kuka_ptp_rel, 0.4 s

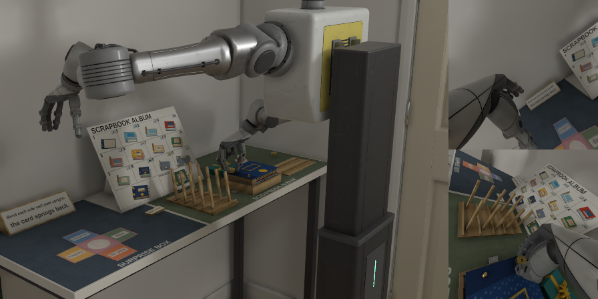R joints 13 54 -49 117 35 -45 15, 488 -230 74, -2 1 -100, 72 69 -1, 16, tips 16 35 134, 26 66 135, 6 68 134, -11 46 60. L joints 26 87 -36 126 51 -58 57, 574 419 339, 0 0 -100, -100 0 0, 104, tips 9 10 133, 25 -112 135, 6 -113 135, -11 -113 131. Torso joints 889. Base. Camera -759 1418 766, 59 -76 -29, -79 -62 0

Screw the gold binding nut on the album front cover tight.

R: PTP_REL {A1 -9.86, A2 -24.21, A3 10.53, A4 -1.71, A5 -37.27, A6 -28.68, A7 35.63}
R: GRIP(1.6)
L: PTP_REL {A1 0.31, A2 -0.24, A3 -0.12, A4 -0.11, A5 0.06, A6 -0.30, A7 -0.09}
